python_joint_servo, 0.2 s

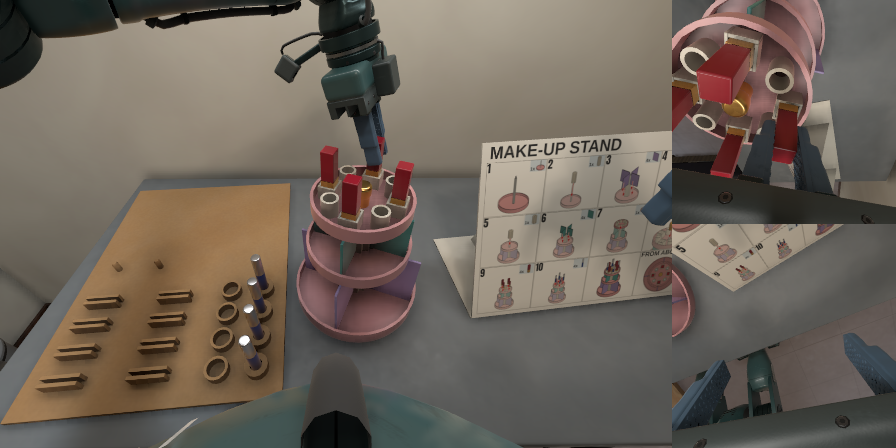R joints 137 80 -102 121 -64 115 -125, 302 -351 319, -1 -1 -100, -16 -99 1, 110. L joints 115 7 -105 69 -48 78 -55, 483 -57 273, -12 -29 -95, 93 -37 0, 18. Torso joints 318. Base. Camera 111 0 498, 71 0 -70, 0 -100 0
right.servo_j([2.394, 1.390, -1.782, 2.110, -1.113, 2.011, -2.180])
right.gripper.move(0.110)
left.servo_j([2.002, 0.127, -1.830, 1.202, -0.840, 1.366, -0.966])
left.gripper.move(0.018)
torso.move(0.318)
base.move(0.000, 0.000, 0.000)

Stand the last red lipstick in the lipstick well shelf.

left.servo_j([2.001, 0.127, -1.830, 1.203, -0.841, 1.364, -0.965])
left.gripper.move(0.034)
